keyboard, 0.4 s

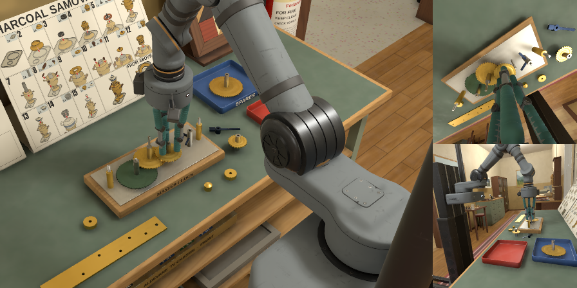R -56 945 1023, 0 100 0, 61 0 79, 23. Base. Camera 1017, 4 67 74, 100 -5 0

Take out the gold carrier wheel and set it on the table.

> f2 x16
